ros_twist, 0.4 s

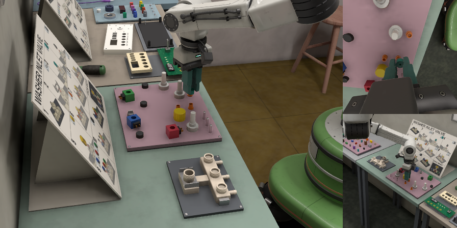R 692 -146 62, 0 0 -100, -100 8 0, 17. Base. Camera 1449 757 744, -51 -66 -55, -80 60 2

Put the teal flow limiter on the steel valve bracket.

twist: {linear: {x: 0.134, y: 0.162, z: 0.062}, angular: {x: 0.00, y: 0.00, z: 0.00}}
gripper: {position: 0.000}
cmd_vel: {linear: {x: 0.000, y: 0.000}, angular: {z: 0.000}}
